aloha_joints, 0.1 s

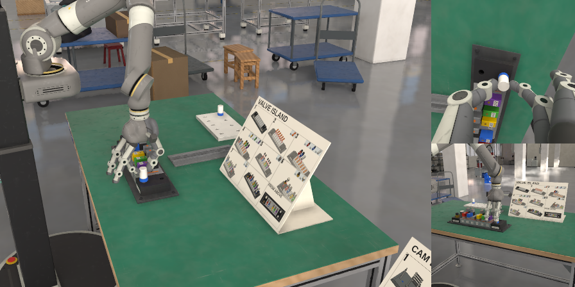R joints 23 57 -54 114 52 56 46, 250 -447 95, 0 0 -100, -100 -3 0, 20, tips 0 -22 176, 30 102 173, 0 22 178, -30 102 173. Torso joints 867. Base. Camera -181 -1741 809, 43 80 -42, 88 -47 0
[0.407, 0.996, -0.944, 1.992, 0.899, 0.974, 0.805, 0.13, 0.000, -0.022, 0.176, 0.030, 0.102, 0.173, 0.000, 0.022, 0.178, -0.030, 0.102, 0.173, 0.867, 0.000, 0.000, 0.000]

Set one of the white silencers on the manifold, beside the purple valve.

[0.353, 1.074, -1.029, 1.987, 0.955, 1.076, 1.212, 0.03, 0.000, -0.020, 0.175, 0.030, 0.108, 0.170, 0.000, 0.017, 0.177, -0.030, 0.108, 0.170, 0.867, 0.000, 0.000, 0.000]
